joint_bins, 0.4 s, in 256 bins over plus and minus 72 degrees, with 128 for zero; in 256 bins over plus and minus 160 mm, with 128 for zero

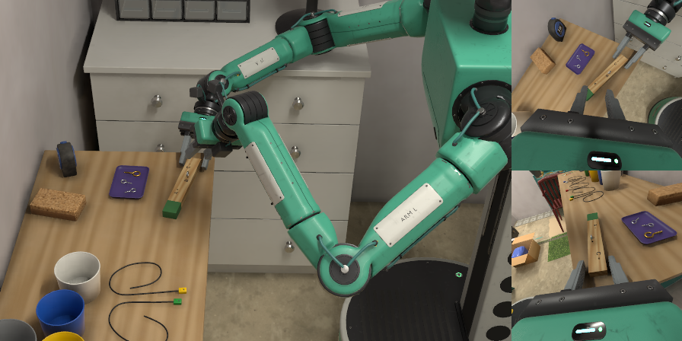R joints 57 31 -67 82 -74 41 -53, 689 -12 856, 20 86 -47, 97 -23 1, 45. L joints 55 31 -41 106 -126 88 -18, 665 121 991, 48 -35 -80, -85 -40 -34, 35. Torso joints 592. Camera 557 1580 2154, -1 -77 -64, -100 0 2

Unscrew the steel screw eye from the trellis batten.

128 128 128 128 128 128 128 50 148 105 107 86 138 151 89 80 128
